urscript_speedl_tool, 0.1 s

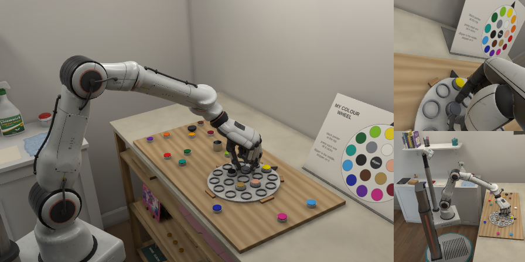R 118 756 1243, 0 100 0, 98 0 -19, 14, tips 22 43 176, 22 92 178, 10 64 90, -14 61 80, -31 59 73. Base. Camera 805, -3 44 90, 100 7 0

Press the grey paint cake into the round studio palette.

speedl(in_tool([0.028, 0.001, -0.092, 0.01, -0.01, -0.25]), a=5)
rq_move(224)
set_thumb([0.000, 0.000, 0.000])
set_index([0.000, 0.000, 0.000])
set_middle([0.000, 0.000, 0.000])
set_ring([0.000, 0.000, 0.000])
set_little([0.000, 0.000, 0.000])
set_base([0.000, 0.000, 0.00])
